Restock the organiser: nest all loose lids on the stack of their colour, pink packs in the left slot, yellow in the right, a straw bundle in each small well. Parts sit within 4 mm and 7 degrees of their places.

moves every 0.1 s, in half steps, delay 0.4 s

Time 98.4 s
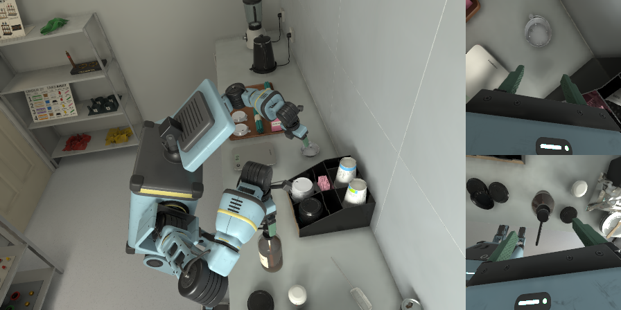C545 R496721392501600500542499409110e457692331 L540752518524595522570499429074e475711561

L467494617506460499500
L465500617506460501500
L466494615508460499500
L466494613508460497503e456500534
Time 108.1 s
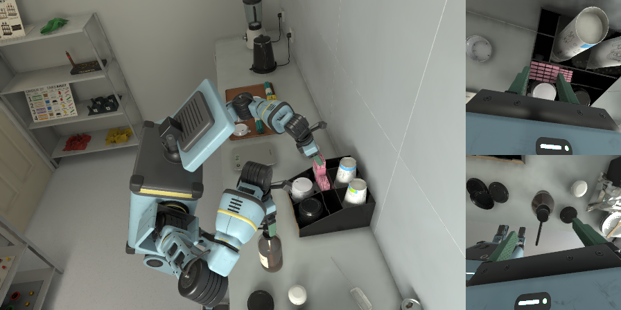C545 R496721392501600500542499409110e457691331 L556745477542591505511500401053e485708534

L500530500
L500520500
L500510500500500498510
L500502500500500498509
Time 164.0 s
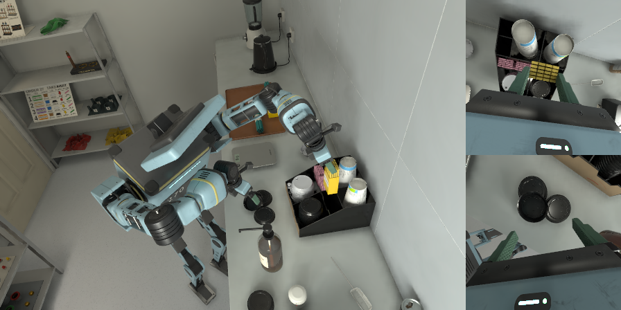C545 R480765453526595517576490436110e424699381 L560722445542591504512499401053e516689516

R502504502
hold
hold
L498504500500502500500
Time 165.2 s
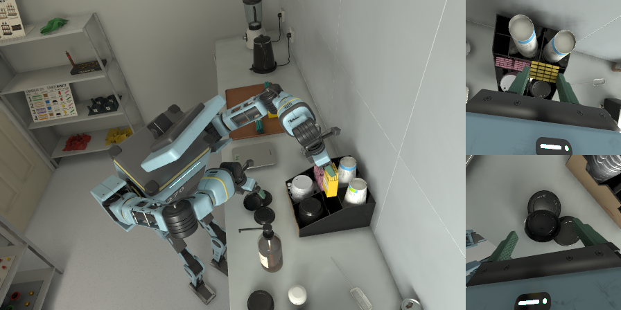C545 R484776464530594519585483450110e431705389 L560726445542591505511500401053e517690516

L500534504
L498532504
L498530504
L500524502
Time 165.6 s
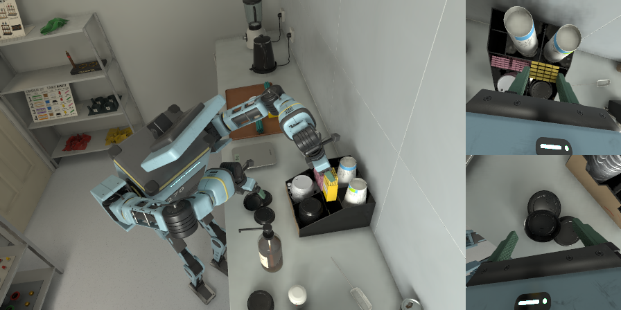C545 R484776464530594519585483450110e431705389 L560733445542591505511500401053e518693517

L500514502
hold
hold
hold
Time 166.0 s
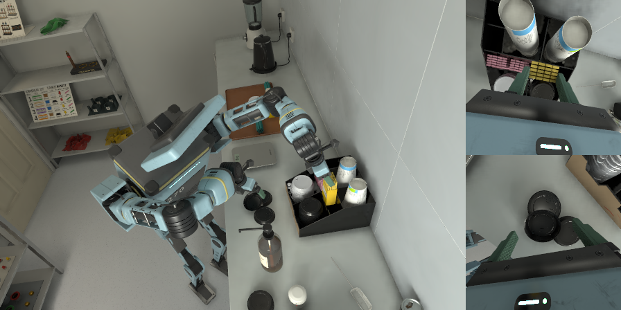C545 R484776464530594519585483450110e431705389 L560740445542591505511500401053e519696518

L500508500
L500518500
L500534500500500502500e504510502
L500544500e504510502
L500550500
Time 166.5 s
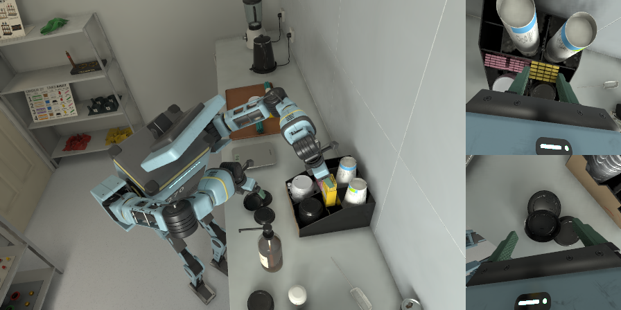C545 R484776464530594519585483450110e431705389 L560742446542591505511500401053e520697519

L498552500
L498544502
L500532502
L500518500
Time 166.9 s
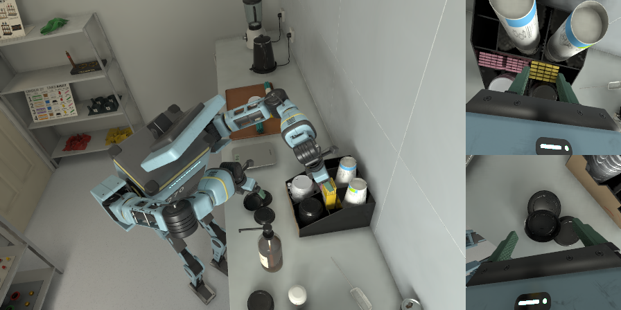C545 R484776464530594519585483450110e431705389 L560749446541591505511500401053e521699519

L500510500500502500509
hold
L500502500500500500500
hold
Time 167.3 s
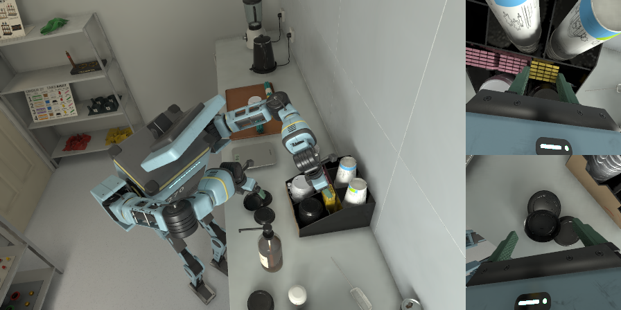C545 R484776464530594519585483450110e431705389 L560758446541591505511500401053e522703519

hold
hold
hold
R498508498500500498497 L498490500
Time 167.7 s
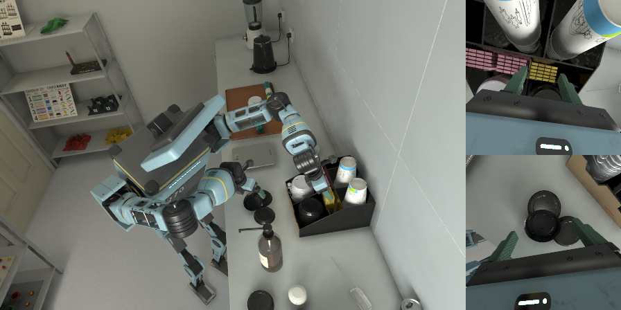C545 R484776464530594519585483450110e431705389 L560759446542591504510500401062e522704519

R496516498 L494480501
R494528495502500500497 L479468508500500504500
R494536495 L460460518499502508517e493480525
R496540496 L436456533499504514500e491478543
R500540498 L417456547500504520534e490480555
R504532502 L402460556499506526500e489486561
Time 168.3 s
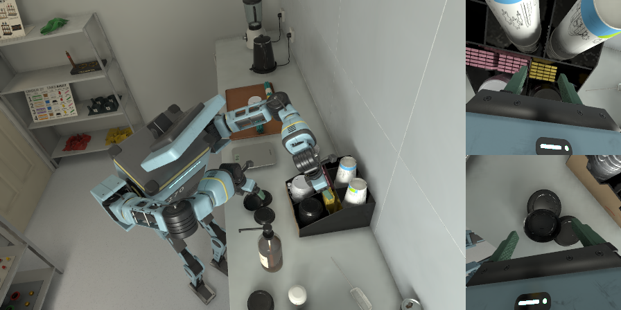C545 R484777464531593519585482450107e431706389 L559757446542591505510500401062e522703519

R506522503500500498500 L391462561499506528517e489494567
R504516502 L387466564499506530500e487500567
R502510502500500500497 L389466563499506530500e485500563
R502504502500500500496 L400468556499506526500
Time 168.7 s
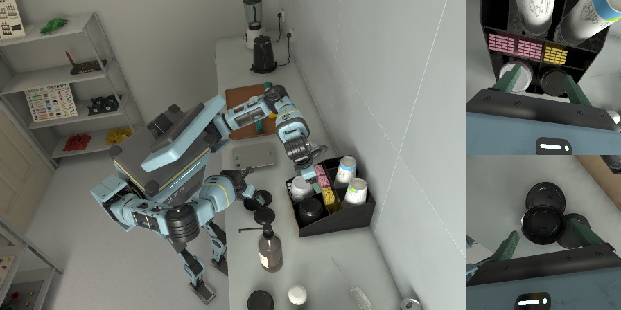C545 R483786463530593520585483450103e432710388 L546748453533594503508501400094e520699528

L415472547500506522500
R500500498500500500497 L438482536500504518500
L461490522499502512500
R500500500500500500497 L481494510
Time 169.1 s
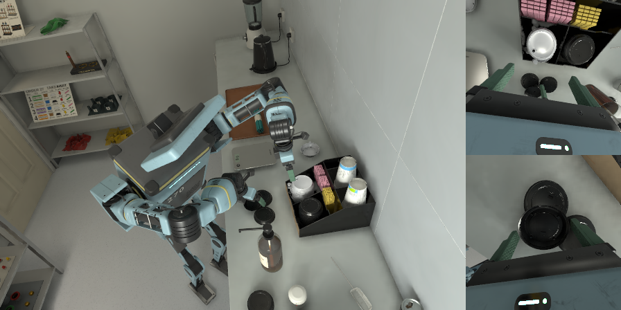C545 R484790464531593520585483450101e433713389 L523741466513599501503500400110e517698543

hold
hold
hold
hold
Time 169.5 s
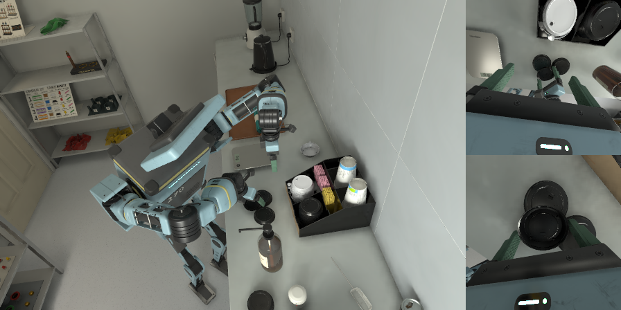C545 R484790464531593520585482450096e433712389 L509736474501600500499500400110e516699550

R498494498 L497492490496500504500
R494484495 L492482477489498505500
R493466489506500499500 L484466458481496508500
R492450483512502497500 L476450441471494511500
R493432473523504494500 L470436424464494514500
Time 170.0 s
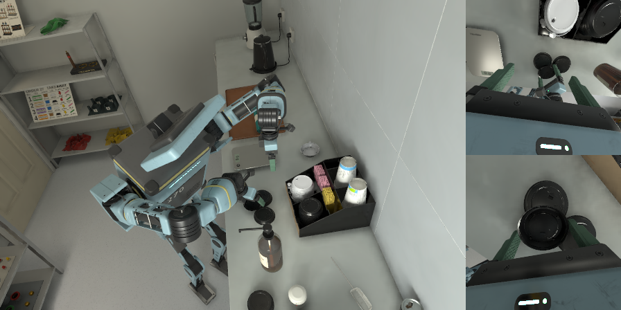C545 R484790464531593520585482450094e433712389 L508736475500600500499500400110e516699550

R492418463535506492500e437494415 L467426416460494516500
R491408453545506489500e416508399 L463422414458492518500
R488404446550506487500 L463422414458492518500
R482404442552504487500 L463422416458494520500
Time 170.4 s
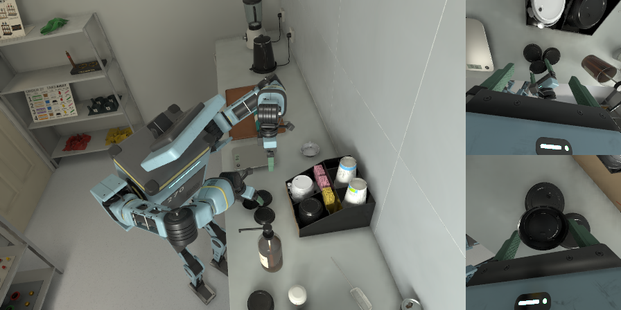C545 R483783462532592524584484448094e430710384 L505729466494599486502486401110e516697548

R476406441551504489500 L462422418458494520500
R474404441553502490500 L460418417458494520500
R470400443553500492500 L460418421457494522500
R470400444555500492500 L463426430462496520500
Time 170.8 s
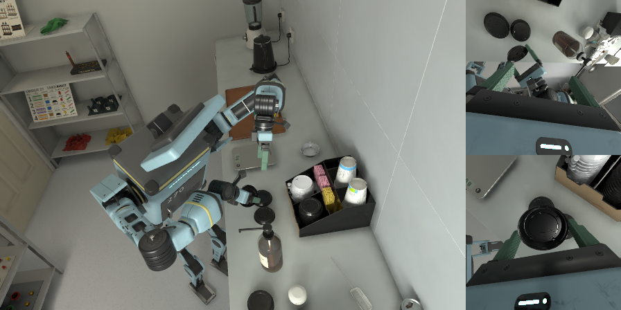C545 R481763452541577549581494441094e413711364 L497712448484588456511458410110e516694543

R473398449555498494500 L468438442468496517500
R479398452557494494500 L478456461477496512500
R485396454559492494500 L486472476485498506500
R495400455559492494500 L493486489492500503500
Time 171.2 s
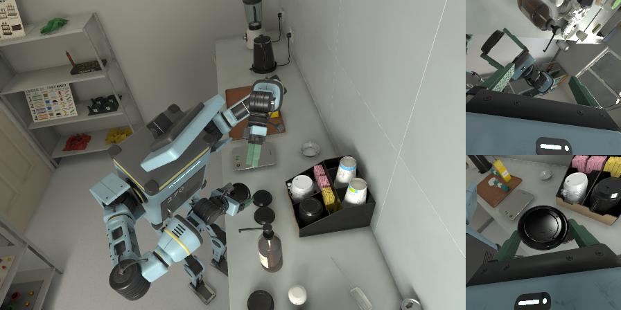C545 R474742439547549573580511441094e391725349 L488695430474567431523435428110e516692536

R505400456559490494500
R519406456557486494500e541558527
R531414453557484494500
R537430456551486495500
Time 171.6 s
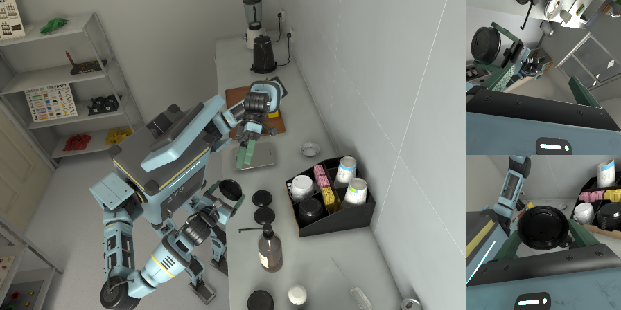C545 R469720427547513587582530452094e380741346 L483685421470551419532426441110e517691532

R538444460545486497500
R529462471532490497500
R520480482520494498500
R509492493
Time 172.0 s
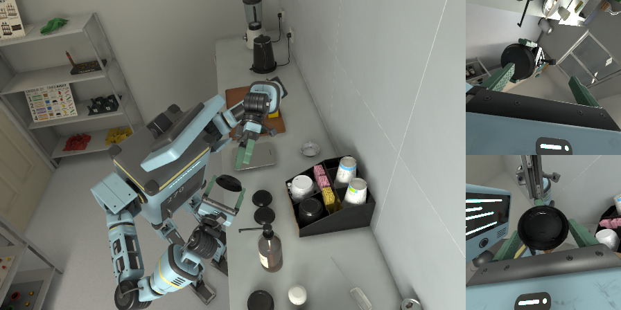C545 R472699417539473588587542474094e387753351 L482684420470550419532425442110e517691532

hold
hold
R500500500
L500502500500500500497
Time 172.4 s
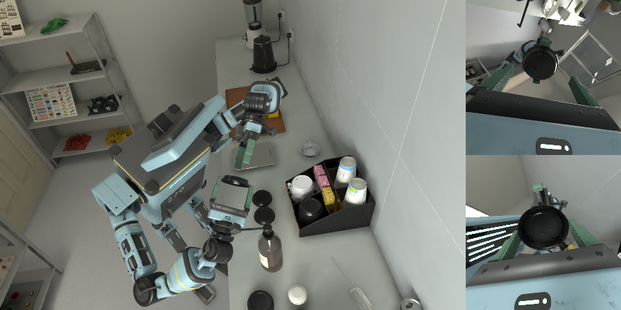C545 R478690410531451582590544492094e397759358 L482684420470550419532425442110e517691532

L499504494
L495508487
L488514479502500500500
L485520472e496488481
R500500500 L483524466
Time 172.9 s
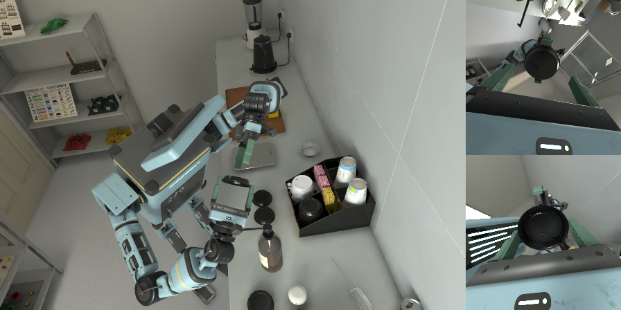C545 R478690410531450581590544492094e397760358 L482684420470550419532425442107e517691532

L483522466
L487520472
L490514479
L496508485
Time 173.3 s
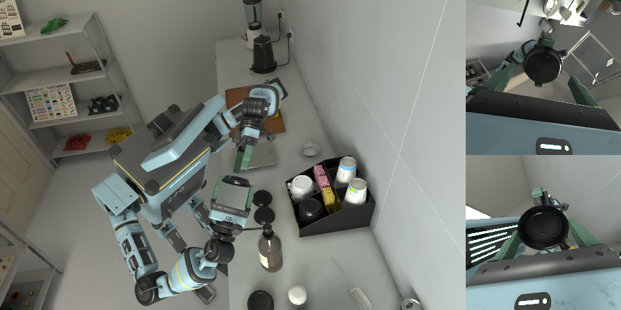C545 R478690410531451581590544492094e397760358 L480687416470551419532425441107e517690529

L497506492
hold
hold
hold
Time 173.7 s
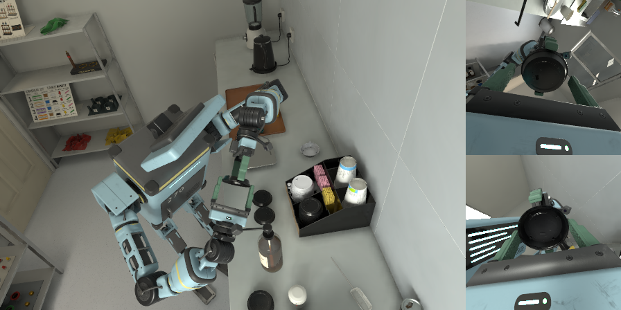C545 R478690410531451581590544492094e397760358 L477691410470550419532425442107e516689524

L502500500500502500497
L500500500500502500496
L500500500
L500498500500500500497
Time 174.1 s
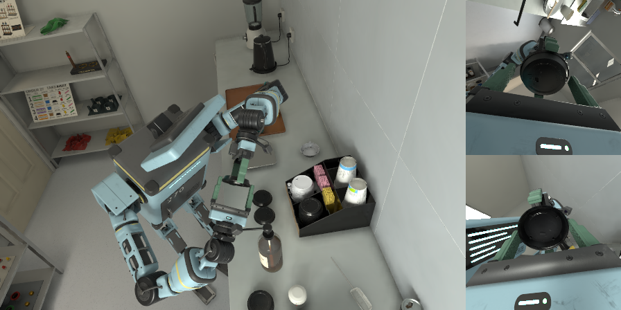C545 R478690410531451581590544492094e397760358 L477692409470550419532425442107e516689523

hold
L500500500500500500497
hold
L500500500500500500497
